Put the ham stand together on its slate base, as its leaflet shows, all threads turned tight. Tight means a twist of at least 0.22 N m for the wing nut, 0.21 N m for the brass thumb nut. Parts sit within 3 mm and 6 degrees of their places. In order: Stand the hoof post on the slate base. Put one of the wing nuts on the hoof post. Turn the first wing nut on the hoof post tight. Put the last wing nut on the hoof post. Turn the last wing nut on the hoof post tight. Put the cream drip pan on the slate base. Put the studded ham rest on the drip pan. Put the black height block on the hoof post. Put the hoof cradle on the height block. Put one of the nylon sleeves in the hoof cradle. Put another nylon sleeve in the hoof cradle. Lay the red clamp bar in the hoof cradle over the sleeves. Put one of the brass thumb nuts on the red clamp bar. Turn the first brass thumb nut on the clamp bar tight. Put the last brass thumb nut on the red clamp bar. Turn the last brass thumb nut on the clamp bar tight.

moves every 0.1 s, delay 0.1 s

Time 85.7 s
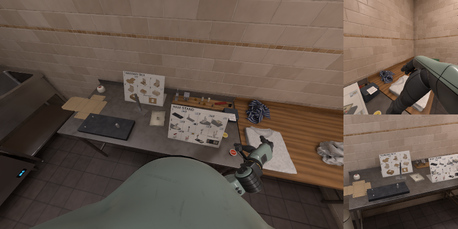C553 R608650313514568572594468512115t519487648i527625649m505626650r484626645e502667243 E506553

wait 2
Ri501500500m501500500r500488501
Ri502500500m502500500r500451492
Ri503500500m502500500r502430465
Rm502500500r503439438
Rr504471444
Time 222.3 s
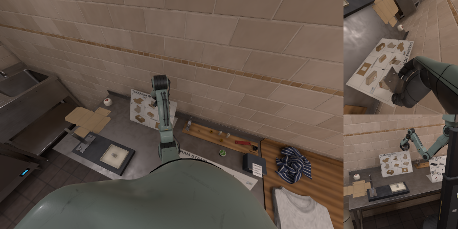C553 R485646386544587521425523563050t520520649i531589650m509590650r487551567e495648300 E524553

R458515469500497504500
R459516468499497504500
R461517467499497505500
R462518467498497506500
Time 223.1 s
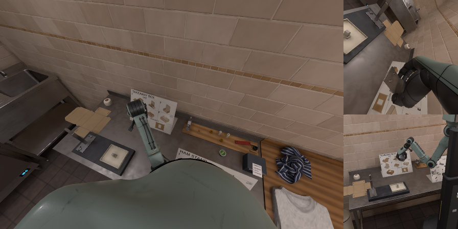C553 R448662359530593522418513556050t520520649i531589650m508590650r487551567e488659276 E524553

R462518470495495508500
R461518470494495508500
R461518470494495508500
R460518470494496508500
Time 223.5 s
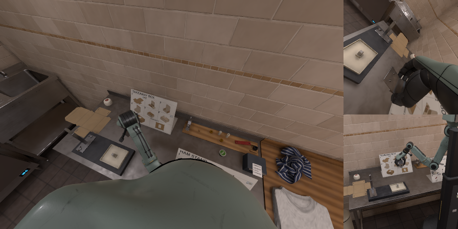C553 R430670345519597517413508549050t521520649i531589650m508589650r487552567e487662268 E524553

R460517470494496507500t500524495m499489497
R460516470494496507500
R461517469495496507500
R463517469495496507500
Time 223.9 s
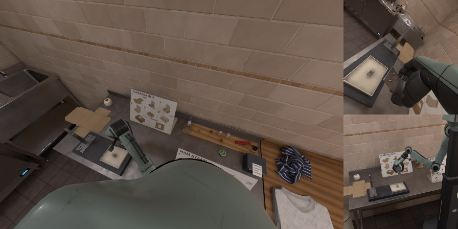C553 R412678331508599509410503543050t521520649i531589650m507589650r487552567e487663262 E524553

R466517470495496506500
R471517474496497505500
R482518483
R492516492499499502500
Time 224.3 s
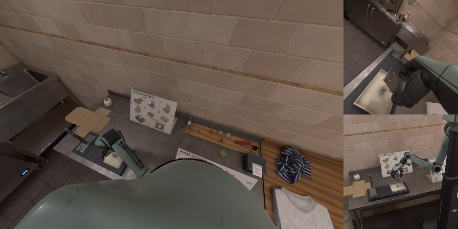C553 R396687318500600502407499538050t521520649i531589650m507589650r487552567e486664258 E524553

R498509498
R500502500
hold
hold
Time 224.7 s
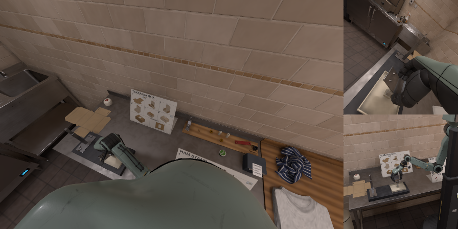C553 R394692316498600501407498537050t520520649i531589650m507589650r487552567e487664257 E524553

hold
R500500501t500524495m500489497
R501502501
R501503501500499500500
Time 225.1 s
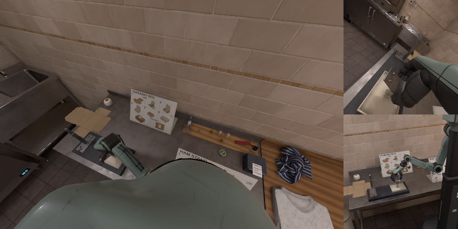C553 R394692316498600501407498537050t520520649i531589650m507589650r487552567e487664257 E524553

R501503500
R501502500
R501502500
R500503500
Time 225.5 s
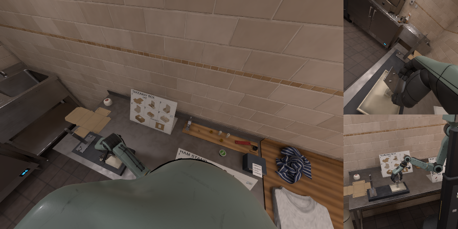C553 R394694316498600501407498536050t520520649i531589650m508589650r487552567e488664256 E524553

R500505499
R500505499
R500504500
R501504500
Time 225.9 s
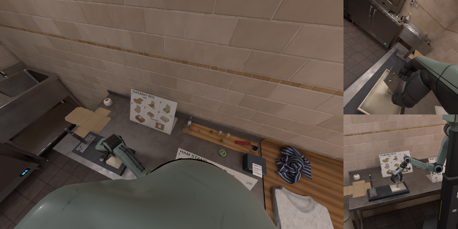C553 R394696316498600501407498536050t520520649i531589650m508589650r487552567e488664256 E524553

R501504500
R500504500
R500505500
R500505500
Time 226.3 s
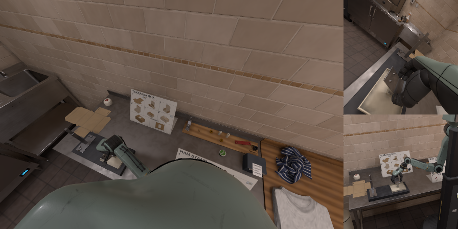C553 R394698316498600501407498536050t520520649i531589650m508589650r487552567e488664256 E524553

R500504500
R501504500
R501504499
R500504500
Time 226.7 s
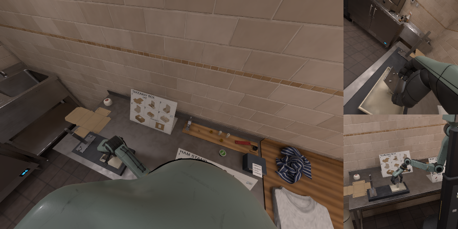C553 R394701316498600501407498536050t520520649i531589650m508589650r487552567e489664255 E524553

R500504500
R500504500
R500504500
R500502500
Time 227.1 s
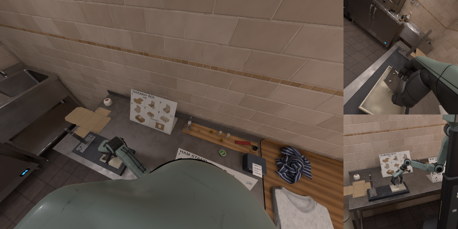C553 R394703316498600501407498536050t519520649i531589650m508589650r487552567e489665255 E524553

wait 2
R500501500t500512498i500494499m500494499
Rt501500500i500500501m500499500
Rt500499500i500501500m500501500
hold
Rt499500500i500501499m500501500
Rt500499500i500501500m500501500
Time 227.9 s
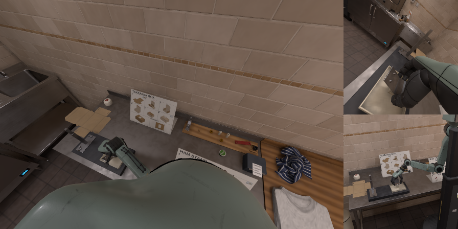C553 R394704316498600501407498536054t519517649i531591650m508591650r487552567e489665255 E524553

Rt500496500i500505500m500505500r500500501
Rt500495500i500506500m500506500r500498505
Rt500498500r500497508
Rt500501500i500502500r500497508
Rr500499506
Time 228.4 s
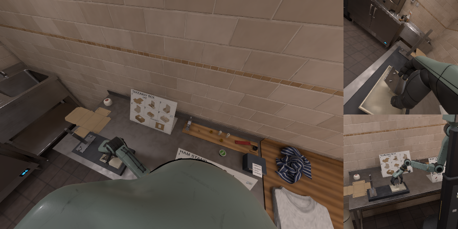C553 R394704316498600501407498536064t519514649i531597650m508597650r487550572e489665255 E524553

Rr500500504
R500494500r500500503
R501484499
R503473503
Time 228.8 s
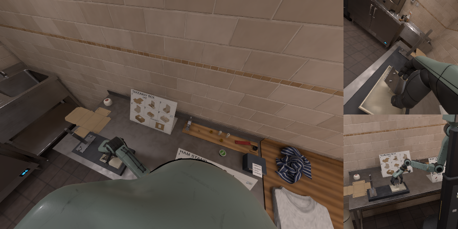C553 R394703316498600501407498536062t519515649i531597650m508597650r487549579e489665255 E524553

R507465509500501499500
R514463517500502499500
R522465526500503498500
R528469532501503497500
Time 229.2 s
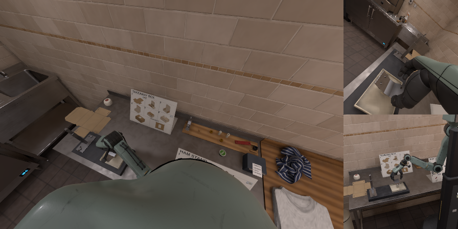C553 R397689320498600502407498537062t519515649i531597650m508597650r487548579e487664258 E524553

R531472534501503497500
R532474535501504497500
R534476535501504496500
R535478535501504496500
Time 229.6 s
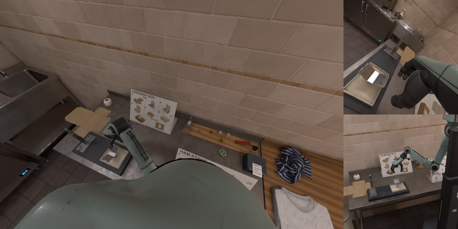C553 R410676334502600503409500542062t519515649i531597650m508597650r487548579e485662266 E524553

R536478535501504497500
R536479534501504497500
R536479535501504497500
R536479535501503497500
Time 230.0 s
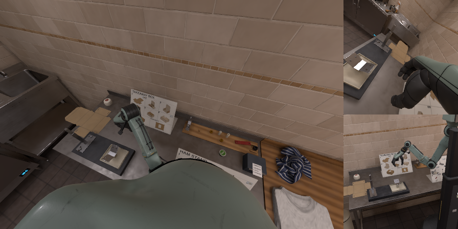C553 R426666349506600505412503548062t519515649i531597650m508597650r487548579e486659276 E524553

R536479534501503497500
R536480533502504497500
R537480534502504498500
R538480533502504498500
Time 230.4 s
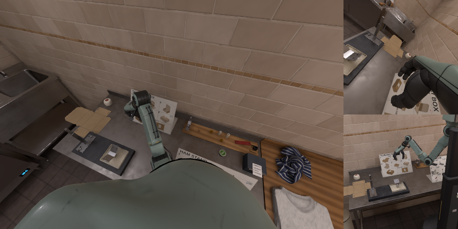C553 R443657365510599506415505552062t519515649i531597650m508597650r487548579e488654288 E524553

R538480532502504498500
R539481530502505499500
R541482529502505499500
R543483527502505499500
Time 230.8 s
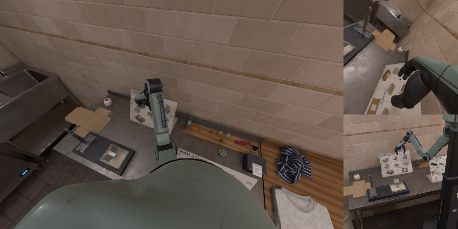C553 R460648379512599508418505558062t519515649i531597650m508597650r487548579e493648300 E524553

R545484524502505500500
R547485520502505500500
R549487518502505500500
R550489514502505501500
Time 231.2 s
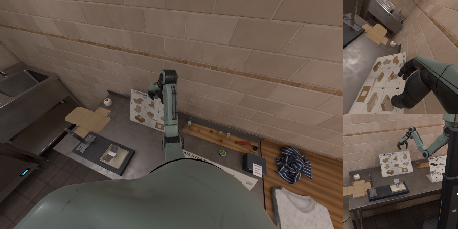C553 R480641390512599509423504564062t519515649i531597650m508597650r487548579e502643307 E524553

R551491510501505501500
R553493505501505501500
R554494502502506501500
R554496499502506501500
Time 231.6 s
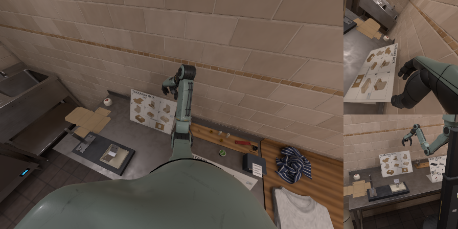C553 R503637394511599510428501569062t519515649i531597650m508597650r487548579e514640310 E524553

R554498496501506501500
R553500493500506502500
R553501490501506501500
R552502488501507501500
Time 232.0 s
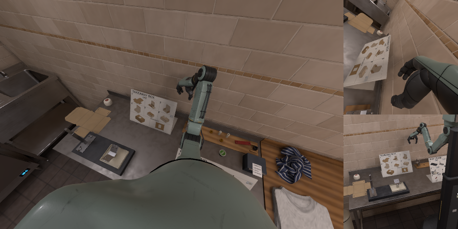C553 R526636393509599511435498576062t519515649i531597650m508597650r487548579e526639308 E524553

R551503486500507501500
R551505484500507501500
R550506482500507500500
R550507481499508500500
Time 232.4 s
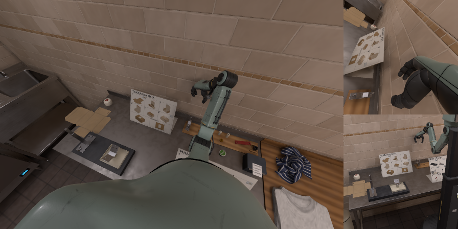C553 R549638386508599511443495582062t519515649i531597650m508597650r487548579e537640302 E524553

R549508481498508500500
R548509480498508499500
R547510479497508499500
R546512478497509499500
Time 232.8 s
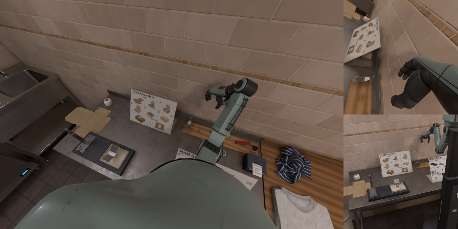C553 R571641378509599509453497588062t519515649i531597650m508597650r487548579e546641296 E524553

R546513478497510499500
R546514478496510499500
R546515479496510499500
R545517479497511499500
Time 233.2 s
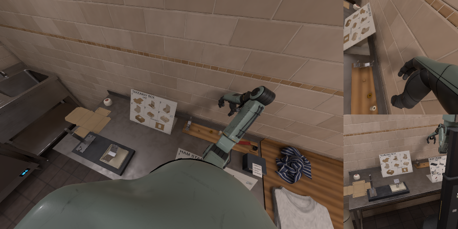C553 R592647367510599502466502594062t519515649i531597650m508597650r487548579e553640290 E524553

R544519478497512498500
R544520479497513498500
R543521479497513498500
R543523480497514498500
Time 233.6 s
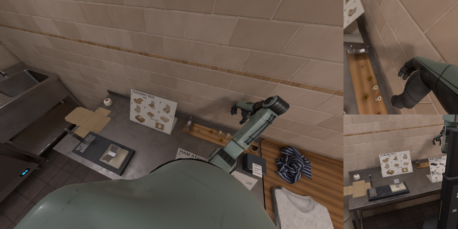C553 R612656357511599495484506599062t519515649i531597650m508597650r487548579e558640285 E524553

R543525481498515497500
R542526482499515496500
R541527482500516496500
R541528483500516495500
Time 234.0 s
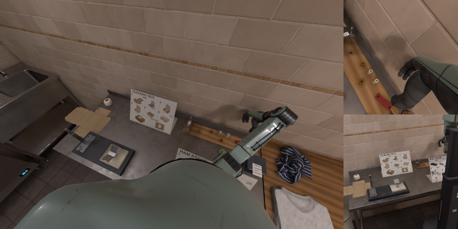C553 R631667348512599489506510599062t519515649i531597650m508597650r487548579e562640280 E524553

R540530484501516494500
R538532484502515493500
R536534484502514493500
R534537484502513493500
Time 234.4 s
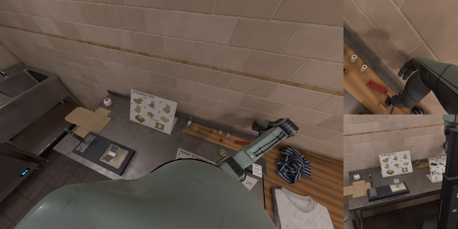C553 R649680340515598487531508595062t519515649i531597650m508597650r487548579e564641276 E524553

R531540486502512493500
R526542489502510494500
R519542493502506494500
R510536497501503495500
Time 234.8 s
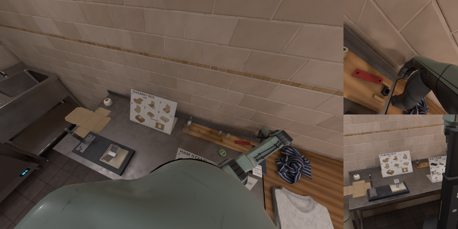C553 R663697334520597486548503588062t519515649i531597650m508597650r487548579e566640273 E524553

R504527500
R501516501
R499507501
hold
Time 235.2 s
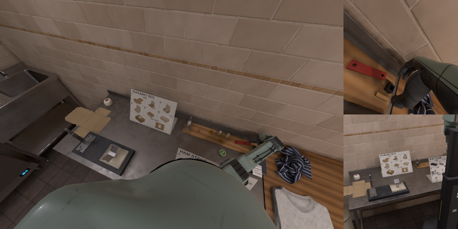C553 R667710332523596486550501586062t519515649i531597650m508597650r487548579e567639273 E524553

hold
hold
hold
R500506500500501500500t500502500i500498500m501498500
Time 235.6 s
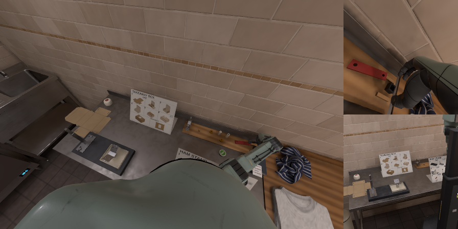C553 R666710333524596486550500586062t519515649i531597650m508597650r487548579e566640273 E524553

R500513500t500505500i500495500m501495500
R499517500500501500500i500495500
R499517500t500505500i500495500m500495500
R499516500t500504500i500495500m500495500
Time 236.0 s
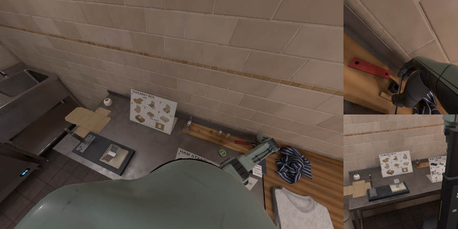C553 R666716333523596485552500586054t519520649i531592650m509593650r487548579e567639274 E524553

R500513500t500504500i500495500m500495500
R500509499i500495500m500495500
Rt501505500i500495500m500495500
Rt501505500i500494500m500495500
